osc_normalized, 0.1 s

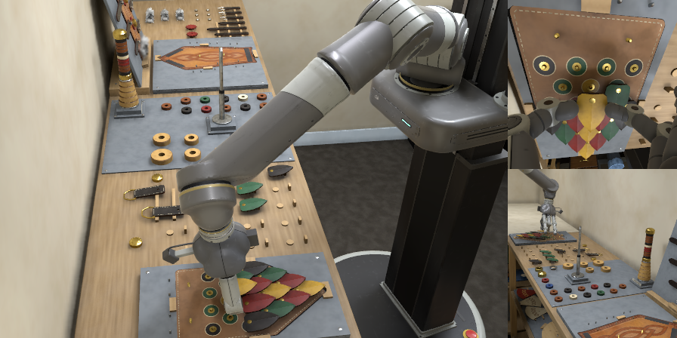R 629 260 52, -18 -9 -98, -21 -97 13, 34, tips 0 -30 158, 30 116 164, 0 27 160, -30 116 164. Base. Camera 864 953 861, -30 -75 -59, -93 36 2

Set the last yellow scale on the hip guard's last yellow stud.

[-0.002, -0.004, -0.032, 0.000, 0.000, 0.000, 0.60, 0.000, 0.000, 0.000, 0.000, 0.000, 0.000, 0.000, 0.000, 0.000, 0.000, 0.000, 0.000, 0.000, 0.000, 0.000]
